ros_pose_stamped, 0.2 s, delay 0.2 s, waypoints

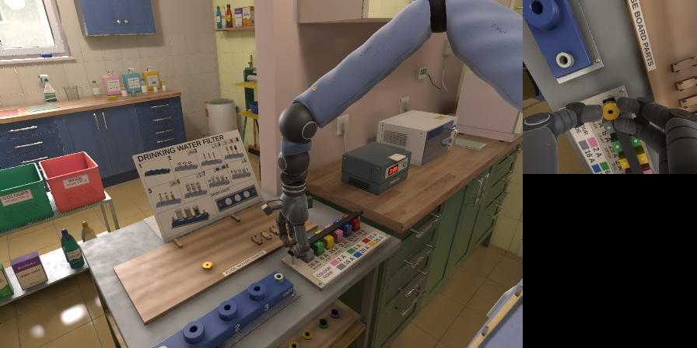R 632 -158 53, 0 0 -100, 93 -36 0, 17, tips 0 -21 159, 15 18 160, -15 18 160. Base. Camera 107 310 596, 75 -52 -41, -59 -81 -4
pose: {position: {x: 0.6325, y: -0.1577, z: 0.0527}, orientation: {x: 0.823, y: 0.567, z: -0.003, w: 0.001}}
gripper: {position: 0.0168}
thumb: {thumb_x: 0.0000, thumb_y: -0.0213, thumb_z: 0.1587}
index: {index_x: 0.0152, index_y: 0.0182, index_z: 0.1599}
middle: {middle_x: -0.0152, middle_y: 0.0179, middle_z: 0.1599}
base: {forward: 0.0000, left: 0.0000, turn_left: 0.000}

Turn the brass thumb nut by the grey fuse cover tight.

pose: {position: {x: 0.6345, y: -0.1595, z: 0.0527}, orientation: {x: 0.913, y: 0.408, z: -0.004, w: 0.000}}
gripper: {position: 0.0161}
thumb: {thumb_x: 0.0000, thumb_y: -0.0236, thumb_z: 0.1587}
index: {index_x: 0.0152, index_y: 0.0180, index_z: 0.1604}
middle: {middle_x: -0.0152, middle_y: 0.0111, middle_z: 0.1599}
